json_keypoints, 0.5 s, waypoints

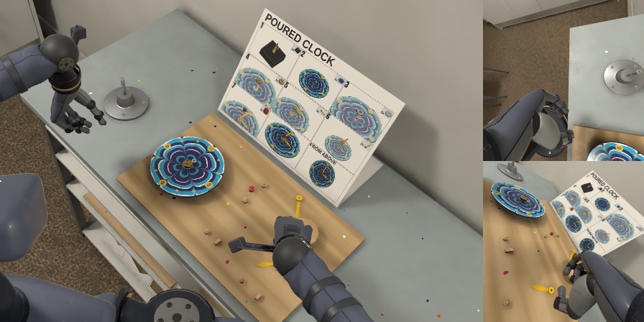R 357 -400 67, 4 0 -100, 99 -10 4, 12, tips 17 28 107, 18 66 108, 6 44 74, -10 40 66, -22 39 60. L 597 37 148, -5 -57 -82, -7 -81 58, 32, tips 15 -23 124, 24 -70 125, 6 -70 125, -10 -41 66, -22 -39 60. Base. Camera -191 -281 1112, 60 -2 -80, 5 -100 6
{"right": {"points": [351.7, -399.3, 187.0, 340.9, -398.2, 66.5, 372.5, -401.4, 67.8], "thumb": [17.1, 28.2, 106.9], "index": [17.7, 66.3, 108.0], "middle": [6.2, 43.5, 74.4], "ring": [-10.0, 40.3, 66.2], "little": [-21.7, 39.2, 60.0]}, "left": {"points": [603.2, 105.8, 245.7, 595.4, 15.6, 162.8, 598.9, 58.2, 132.6], "thumb": [14.6, -22.6, 124.0], "index": [23.6, -69.8, 125.0], "middle": [6.2, -70.3, 125.3], "ring": [-10.1, -40.7, 65.9], "little": [-21.5, -39.4, 59.5]}, "base": [0.0, 0.0, 0.000]}

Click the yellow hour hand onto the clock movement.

{"right": {"points": [348.5, -405.6, 162.0, 336.5, -404.6, 41.5, 368.6, -407.3, 42.6], "thumb": [17.0, 27.7, 106.0], "index": [17.8, 66.0, 107.3], "middle": [6.3, 43.6, 74.5], "ring": [-10.0, 40.3, 66.3], "little": [-20.9, 39.2, 59.8]}, "left": {"points": [604.7, 106.1, 244.7, 596.9, 15.9, 161.7, 600.3, 58.5, 131.6], "thumb": [14.5, -22.8, 124.0], "index": [23.6, -69.8, 124.9], "middle": [6.2, -69.8, 125.2], "ring": [-10.1, -40.8, 65.3], "little": [-20.9, -39.5, 58.9]}}
